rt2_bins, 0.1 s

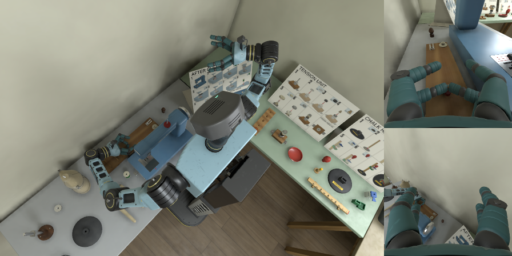R 304 -265 574, 78 56 -28, 61 -79 10, 112, tips 19 -66 131, 19 66 131, -19 66 131, -19 -66 131. L 433 142 48, -20 -92 -35, -98 21 0, 42, tips 19 40 130, 19 -19 121, -19 -7 108, -19 7 109. Base. Camera -2 308 1290, 18 -35 -92, -73 -68 12

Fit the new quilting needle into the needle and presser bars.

0 128 128 128 128 128 128 0 128 128 128 128 128 128 128 128 128 128 128 128 128 128 128 128 128 128 146 128 128 128 128 128 128 128 128 128 128 128 128 128 128 128
